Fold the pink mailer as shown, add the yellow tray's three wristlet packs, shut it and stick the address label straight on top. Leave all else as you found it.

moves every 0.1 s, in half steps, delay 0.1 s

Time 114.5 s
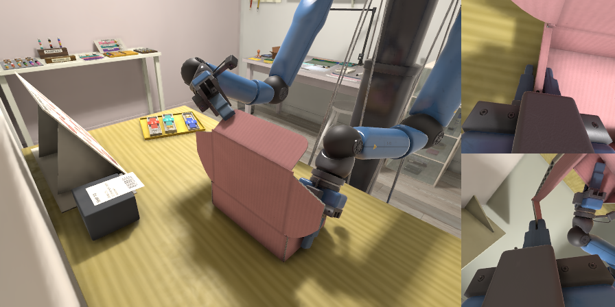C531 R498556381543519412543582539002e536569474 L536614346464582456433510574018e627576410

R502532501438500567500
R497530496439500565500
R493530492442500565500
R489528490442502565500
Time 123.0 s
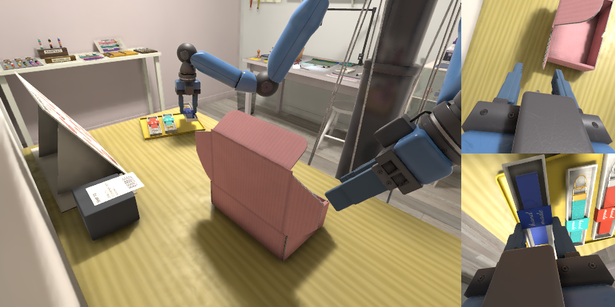C531 R455602505492600500406493468045e533571500 L537561324447579530564514575050e609551365

R548446417498492526500
R551460405496488521500
R553472397493488514500
R554480391491488509500
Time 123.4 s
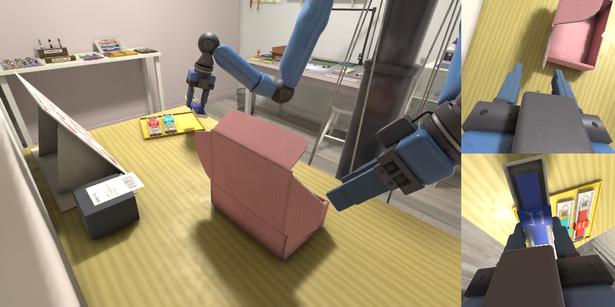C531 R466590486474596497411474462045e547576495 L538561324447579530564514575050e609551365

R558484388490488506500
R559488386489488503500
R561492383491486500500
R561494381490486497500
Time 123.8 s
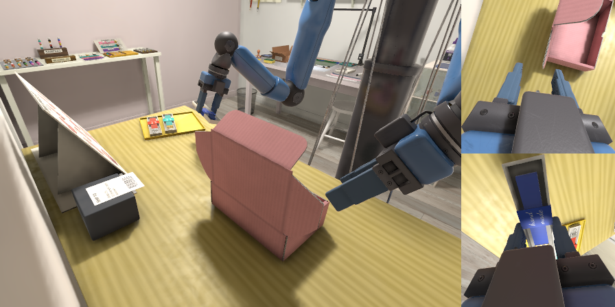C531 R477587464470595489415468457045e556577492 L538561324447579530564514575050e609551365

R563496382490486497500
R562498384491488495500
R563500382493488492500
R562502384496486491500
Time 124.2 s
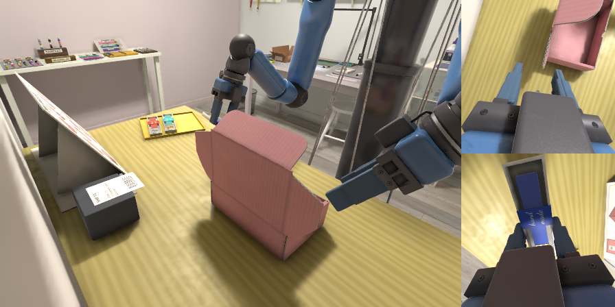C531 R492586435474594480419467450045e558577488 L538561324447579530564514575050e609551365

R563502386497486494500
R563502391497488494500
R562504393500488491500
R560506396503488490500
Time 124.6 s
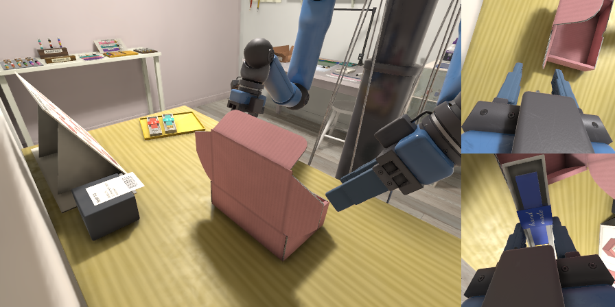C531 R506587411481595477423471443045e557576480 L538561324447579530564514575050e609551365

R559506402505488491500
R557510408507490490500
R555514411511492492500
R550520420514494491500
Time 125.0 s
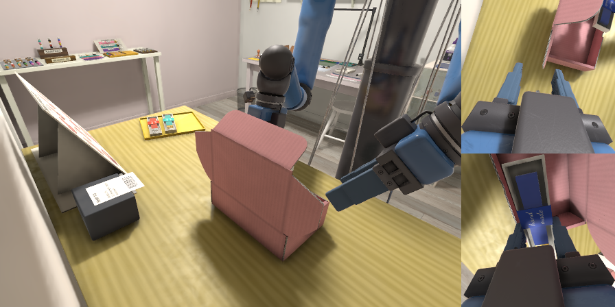C531 R519589390489598481426480436045e555572466 L538561324447579530564514575050e609551365

R543526434516498490500
R526518462513500493500
hold
hold
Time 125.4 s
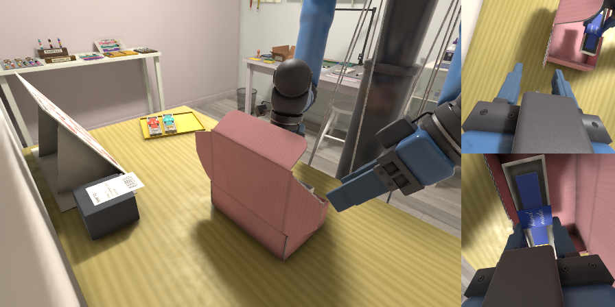C531 R526593378495599491426490433045e554566453 L538561324447579530564514575050e609551365

hold
hold
hold
R499524497
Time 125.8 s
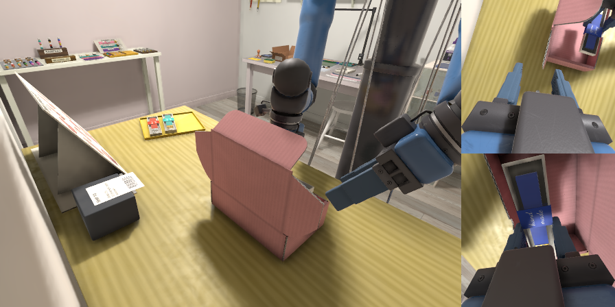C531 R526593378495599491426490433045e554566453 L538561324447579530564515575050e609551365

R499552497
R500572500
R499582502
R499576502
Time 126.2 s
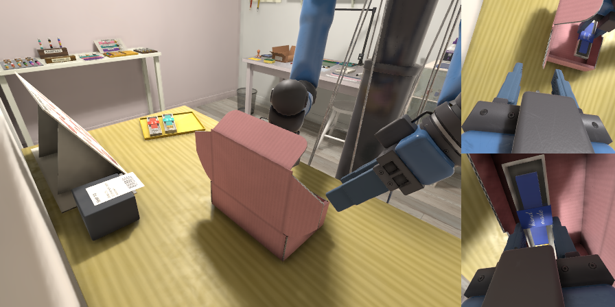C531 R526606378495599491426490433045e555567455 L538561324447579530564514575050e609551365

R500558500500500500511
R500530500
R500508500
hold
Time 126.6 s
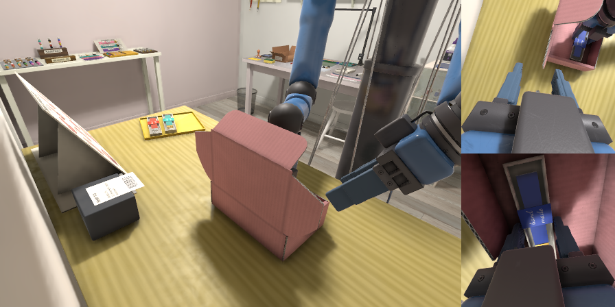C531 R526616378495599491426490433056e556568458 L538561324447579530564514575050e609551365

R502494501
R502462501
R500426500
R500410500
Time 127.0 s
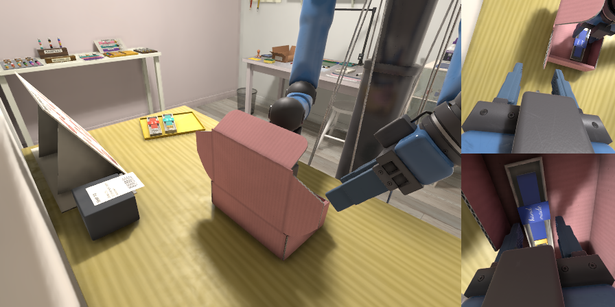C531 R526611378495599491426490433056e556568457 L538561324447579530564514575050e609551365

R497412505497500501506
R482428531492500503500
R465448559488500505500
R452466576485500508500
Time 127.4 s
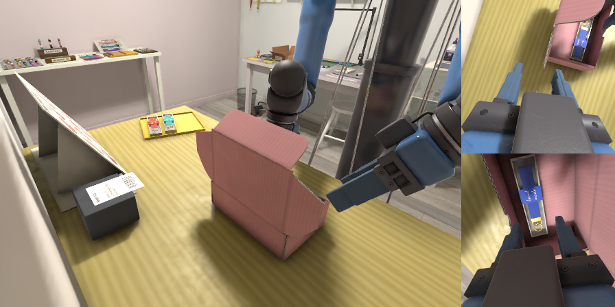C531 R523593382493599486427486434056e554568457 L538561324447579530564514575050e609551365

R443478585486500509500
R439488588491502509500
R436492589494506508500
R434494589496510507500
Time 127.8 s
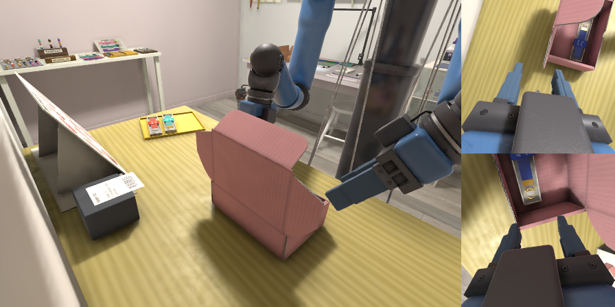C531 R510589401487596477427475436062e554573471 L538561324447579530564514575050e609551365

R430496592499512506500
R428498596500514504500
R427500597502514505500
R426502599503514506500
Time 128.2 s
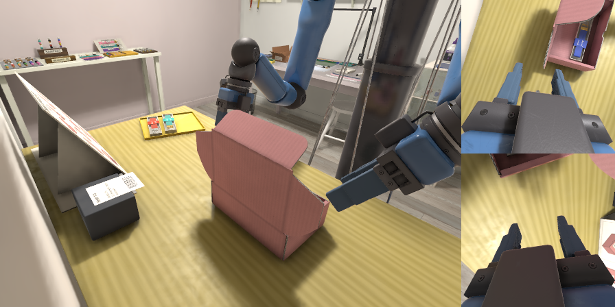C531 R497588419482595477423471443062e554576481 L538561324447579530564514575050e609551365

R424502598504514505500
R424504598505514503500
R424506600508514502500
R424506600509514500500
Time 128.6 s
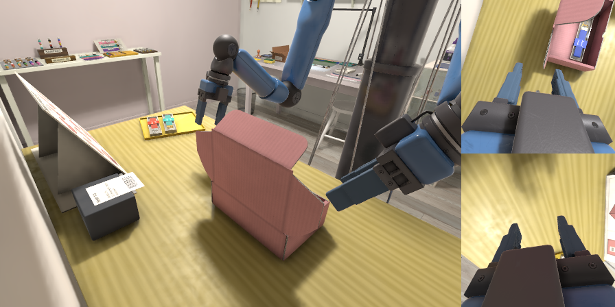C531 R478588444476595482418470451062e552576486 L538561324447579530564514575050e609551365

R426506599510514498500
R426508599509514496500
R427508597509514496500
R428510596508514493500
